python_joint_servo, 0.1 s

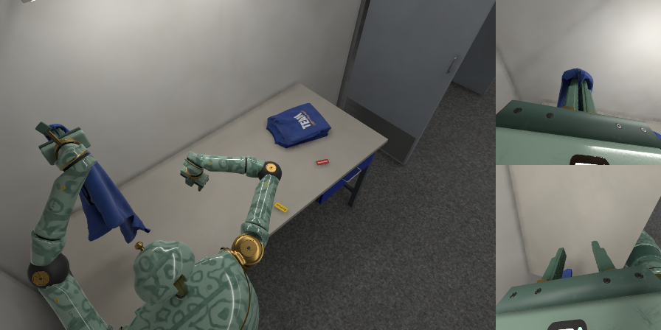R joints 109 62 -96 110 -123 102 -94, 475 -310 1183, 26 1 -97, -91 -34 -25, 50. L joints 138 3 -69 55 88 -105 80, 542 30 1682, 97 -2 -26, -2 -100 0, 4. Torso joints 432. Base. Camera -331 39 2342, 49 -40 -77, -66 -76 -3
right.servo_j([1.896, 1.086, -1.670, 1.919, -2.150, 1.778, -1.640])
right.gripper.move(0.050)
left.servo_j([2.411, 0.047, -1.199, 0.960, 1.538, -1.827, 1.397])
left.gripper.move(0.004)
torso.move(0.432)
base.move(0.000, 0.000, 0.000)

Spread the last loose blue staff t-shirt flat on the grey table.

right.servo_j([1.844, 1.079, -1.651, 1.908, -2.166, 1.763, -1.635])
left.servo_j([2.354, 0.050, -1.154, 0.995, 1.490, -1.850, 1.414])
left.gripper.move(0.000)
torso.move(0.456)
